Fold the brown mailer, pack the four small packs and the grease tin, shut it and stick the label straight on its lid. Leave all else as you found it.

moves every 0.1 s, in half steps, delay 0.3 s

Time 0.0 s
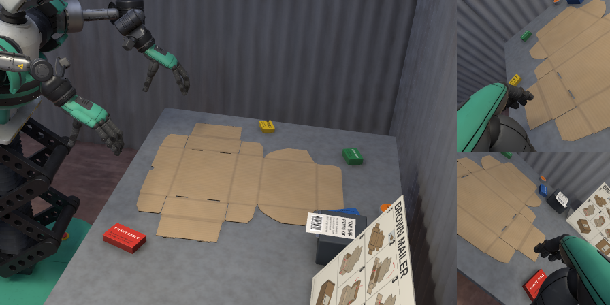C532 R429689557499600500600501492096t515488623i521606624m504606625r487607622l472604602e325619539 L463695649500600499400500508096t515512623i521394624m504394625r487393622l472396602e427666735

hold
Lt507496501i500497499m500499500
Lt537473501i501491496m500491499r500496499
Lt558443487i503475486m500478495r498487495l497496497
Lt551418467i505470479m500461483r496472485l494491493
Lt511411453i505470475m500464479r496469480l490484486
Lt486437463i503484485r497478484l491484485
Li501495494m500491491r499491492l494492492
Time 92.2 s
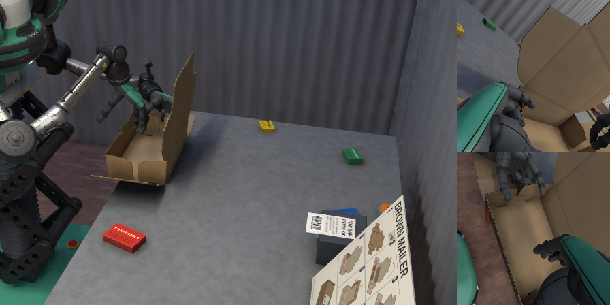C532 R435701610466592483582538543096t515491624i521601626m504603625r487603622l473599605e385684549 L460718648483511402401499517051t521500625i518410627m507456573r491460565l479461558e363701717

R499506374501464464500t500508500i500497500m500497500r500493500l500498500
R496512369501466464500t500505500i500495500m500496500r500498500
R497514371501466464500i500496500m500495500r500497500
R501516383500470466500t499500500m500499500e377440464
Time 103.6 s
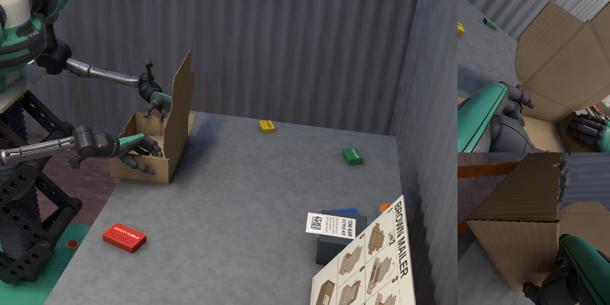C532 R459725589574567490520492598011t515536623i519562625m504562624r487561620l473560609e343690539 L460718647483511402401499517050t522498625i518409626m507456573r491460565l479461558e364701717

R501500502506502501500t502537478m501496499l499500500e495504504
R502498499524500495500e484496492
R502498499532500494500
R500498497536502491500
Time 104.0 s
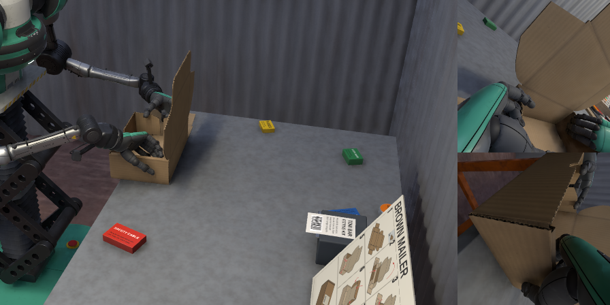C532 R459725589572566478521511597011t517535623i518561624m504560623r488557619l474559609e347693542 L460718647483511402401499517050t522498625i518409626m507456573r491460565l479461558e364701717

R500498497536502491500t502536479i501483494l500499500
R502496496534502492500
R504498495532502494500
R504498495518502497500t505536480i501485495r501490496l502495499
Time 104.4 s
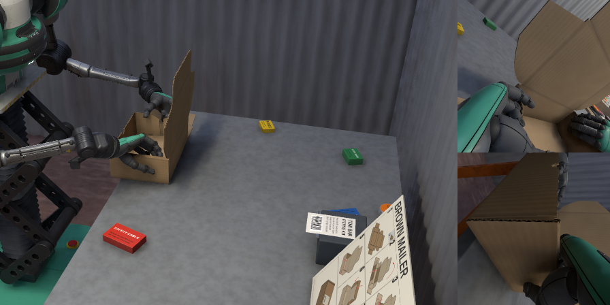C532 R459725589575566495520485597010t515536622i519560624m504561624r487562621l472561609e343690539 L460718647483511402401499517050t522498625i518409626m507456573r491460565l479461558e364701717

R503498498496502501500i500486495m500493497l503493498
R503498500479502505500t506535480l504493498
R502500503472502508500r501489496
R503500500478502507500i500485493r501491496l503496499
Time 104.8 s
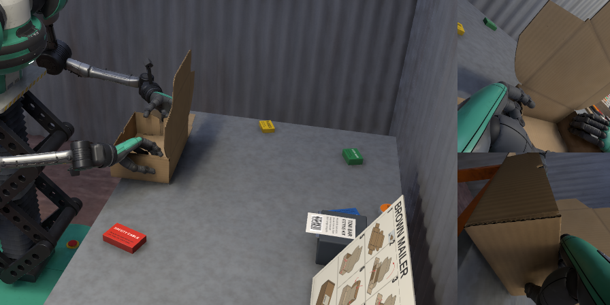C532 R459724589577564505519470594010t513536622i521559625m504563625r488565622l470565610e342688536 L460718648483511402401499517050t522498625i518409626m507456573r491460565l479461558e363701717

hold
Rt504538479i500480493m500491498r500493497l502499500
Rm500491497
R502502499
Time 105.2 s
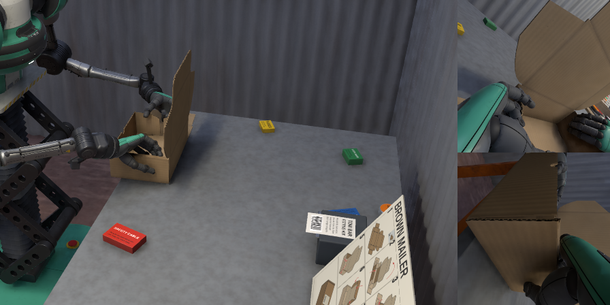C532 R459724589575566493520488597009t515537622i520560625m504562624r488562620l472560609e344688535 L460718647483511402401499517050t522498625i518409626m507456573r491460565l479461558e364701717

R503506500490502500500
R502512503477504499500
R501514502472504498500
R500518503472502496500t503537478i498480492l499500500
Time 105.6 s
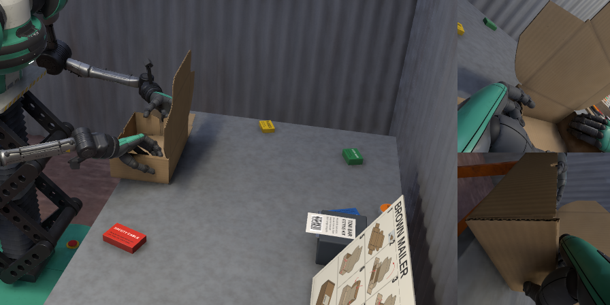C532 R459724589575566493520488597009t516537623i522560626m504561625r488562620l472561609e344688535 L460718647483511402401499517050t522498625i518409626m507456573r491460565l479461558e364701717

R500522503478500494500
R500524500482498493500
R502526499488498494500l500499500
R503530498493500498500t506533481i500477489m501491496r500500501 L502516499
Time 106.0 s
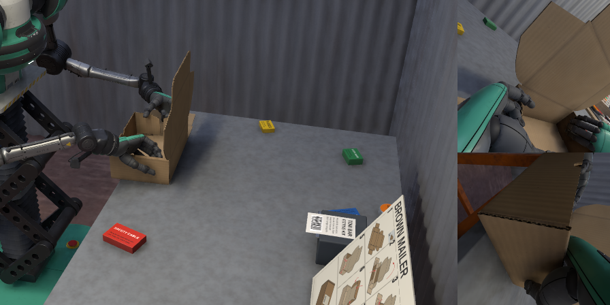C532 R459726588576561480522505597004t515540622i521558625m504559624r488559619l473560609e344691540 L460718647483511402401499517050t522498625i518409626m507456573r491460565l479461558e364701717

R502530496
L502518499
R502530496
Rr500498500l500499500
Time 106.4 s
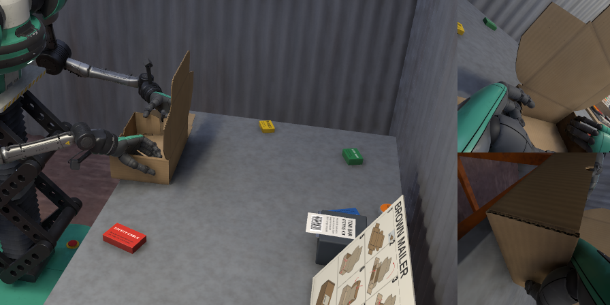C532 R459726589579557476522511597004t514540622i520558625m504559624r488559619l472559609e343692541 L460718648483511402401499517049t522497625i518409626m507456573r491460565l479461558e364701717

R504504499500500500500
hold
hold
Rr500497499l500499500
hold
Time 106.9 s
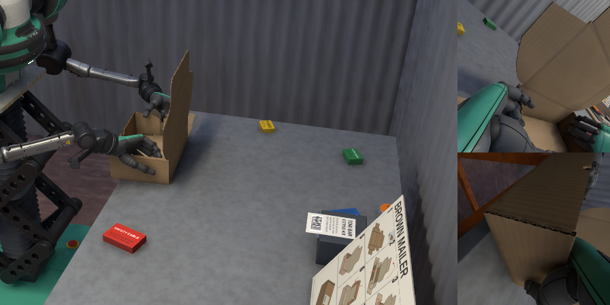C532 R459726589578558476522511597004t515540622i521558625m504559624r488559620l472558609e343692541 L460718648483511402401499517049t523497625i518410626m507456573r491460565l479461558e364701717

R503500500500500500500
hold
R503502500500500500500
hold
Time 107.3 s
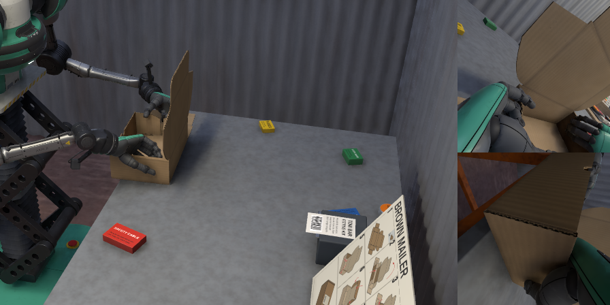C532 R459726589579557476522511597004t515540622i521558625m504559624r488558620l472557609e343692541 L460718648483511402401499517049t523497625i518410627m507456573r491460565l479461558e364701717

Rt503523489i499485494m500494498r500498500l500499500 L500510503
Rt501506498i500496499m500499500r500499500l500499500 L504492512501498502500
R500498500500500503500t500499500i500501500m500501500r500501500l500501500 L505474524503498498500
R494488502507500517500t500499500i500501500m500502500r500502500l500503500 L504462539509504496500m500500499r499500499
R488472504520498530500t500499500i500502500r500503500l500504500 L500458554518512494500
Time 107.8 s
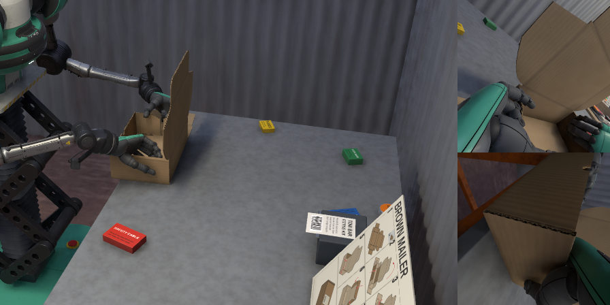C532 R459726589578557477521510597004t515540622i522558625m504559624r488558620l472557609e343692541 L460718648483511402401498517049t522497625i518410627m507456573r491460565l479461558e363701717

R486450508524498539500t500499500i500502500m500503500r500503500l500504500 L495462571527520493500t500502500i500498500m500500501r500500501l500500501
R490454510518498531500t500492500i500507499m500507500r500507500l500509500 L494474559524518492500t500496500i500504500
Rt499484501i499512500m500513501r500511501l500512501 L497488527t500491500i500508500
R498498501t500479501i499516500m500517501r500513501l499515501 L498498504502504499500t500501500i500499500
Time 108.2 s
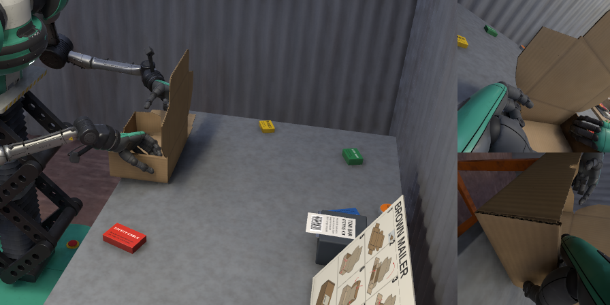C532 R458724589571568481520506598009t516537623i522561626m504561624r488560621l472559609e346690538 L460712656480520404402500520053t515500625i515408626m507456572r490460564l479461558e364698725

R499500498t500479501i500517500m500519500r500517501l499518500 Lt500502499i500498499
Rt500481501i500517500m500518500r500516501l500517500 Lt500498499i500502499
Rm500511500r500514500l502512499 Lt500497500i500502500
Rm500504500 Lt500495500i500505500
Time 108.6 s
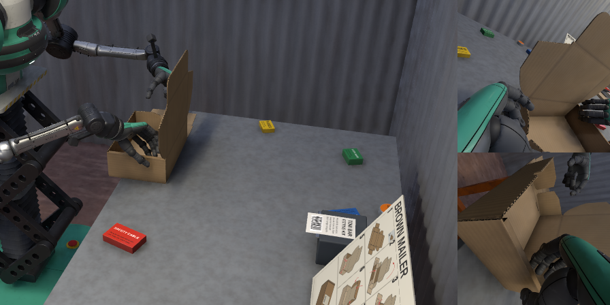C532 R456718590561578487519502598029t515527623i521569625m504570625r488569621l472569609e351688536 L459709664474530408404500528045t515495625i515413626m507456574r490460566l479461559e366693732

Rl501503499 Lt500498500i500502500
Lm500500499r500500499l500500499
Lt500497500i500502500m500500501r499500500l500500501
R496482505503500510500 L498490521508506497500t500499500m499500500l500500499
